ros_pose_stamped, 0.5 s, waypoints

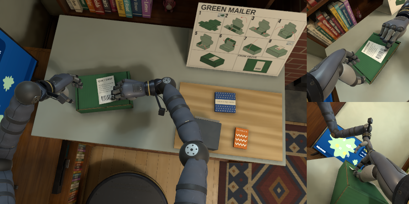R 582 61 253, -17 75 -64, -14 62 77, 0, tips 15 39 124, 16 53 125, 6 44 73, -10 40 65, -21 39 58. L 572 206 306, -18 -18 -97, -97 21 14, 49, tips 15 -15 124, 21 -79 125, 4 -80 125, -12 -80 122, -27 -82 109. Base. Camera 351 -127 1214, 24 3 -97, 11 -99 0
right_pose: {position: {x: 0.5821, y: 0.0614, z: 0.2530}, orientation: {x: 0.099, y: -0.900, z: -0.422, w: 0.048}}
right_gripper: {position: 0.0000}
right_thumb: {thumb_x: 0.0151, thumb_y: 0.0385, thumb_z: 0.1242}
right_index: {index_x: 0.0163, index_y: 0.0535, index_z: 0.1255}
right_middle: {middle_x: 0.0065, middle_y: 0.0437, middle_z: 0.0727}
right_ring: {ring_x: -0.0099, ring_y: 0.0399, ring_z: 0.0646}
right_little: {little_x: -0.0210, little_y: 0.0388, little_z: 0.0585}
left_pose: {position: {x: 0.5719, y: 0.2058, z: 0.3059}, orientation: {x: 0.629, y: -0.767, z: 0.011, w: 0.126}}
left_gripper: {position: 0.0494}
left_thumb: {thumb_x: 0.0152, thumb_y: -0.0149, thumb_z: 0.1244}
left_index: {index_x: 0.0208, index_y: -0.0791, index_z: 0.1255}
left_middle: {middle_x: 0.0038, middle_y: -0.0796, middle_z: 0.1251}
left_ring: {ring_x: -0.0123, ring_y: -0.0800, ring_z: 0.1219}
left_little: {little_x: -0.0272, little_y: -0.0819, little_z: 0.1092}
base: {forward: 0.0000, left: 0.0000, turn_left: 0.000}

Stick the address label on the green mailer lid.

right_pose: {position: {x: 0.5811, y: 0.0594, z: 0.2539}, orientation: {x: 0.077, y: -0.902, z: -0.422, w: 0.037}}
right_gripper: {position: 0.0004}
right_thumb: {thumb_x: 0.0153, thumb_y: 0.0383, thumb_z: 0.1238}
right_index: {index_x: 0.0163, index_y: 0.0531, index_z: 0.1253}
right_middle: {middle_x: 0.0065, middle_y: 0.0437, middle_z: 0.0731}
right_ring: {ring_x: -0.0100, ring_y: 0.0399, ring_z: 0.0649}
right_little: {little_x: -0.0214, little_y: 0.0388, little_z: 0.0590}
left_pose: {position: {x: 0.6158, y: 0.1373, z: 0.2917}, orientation: {x: 0.629, y: -0.770, z: -0.017, w: 0.101}}
left_gripper: {position: 0.0495}
left_thumb: {thumb_x: 0.0154, thumb_y: -0.0146, thumb_z: 0.1244}
left_index: {index_x: 0.0208, index_y: -0.0793, index_z: 0.1255}
left_middle: {middle_x: 0.0037, middle_y: -0.0794, middle_z: 0.1251}
left_ring: {ring_x: -0.0124, ring_y: -0.0804, ring_z: 0.1218}
left_little: {little_x: -0.0280, little_y: -0.0819, little_z: 0.1092}
